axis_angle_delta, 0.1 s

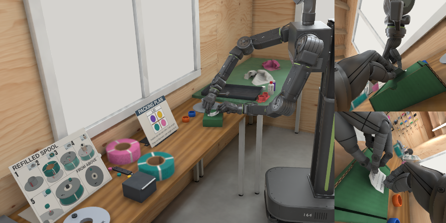R 592 31 62, 32 14 -94, 18 96 21, 0, tips 14 38 103, 21 40 105, 6 40 104, -8 35 49, -18 35 44. L 528 33 70, 84 1 -54, -54 -8 -84, 0, tips 13 -33 104, 19 -42 105, 5 -44 104, -9 -36 48, -18 -34 44. Base. Camera 411 1926 871, 21 -90 -38, -98 -19 -7

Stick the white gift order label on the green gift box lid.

right position: -0.1 -0.1 -0.2; rotation: -0.91 0.18 0.37 0.1; thumb: 0.1 1.3 -0.6; index: -0.4 -0.6 -0.2; middle: -0.1 -0.6 -0.3; ring: 0.0 0.1 -0.2; little: 0.0 0.1 -0.1
left position: 0.0 0.0 0.0; rotation: 0.86 0.50 0.12 0.1; index: 0.1 0.0 -0.1; ring: 0.0 0.0 0.0; little: 0.0 0.0 0.0
base: 0.0 0.0 0.0
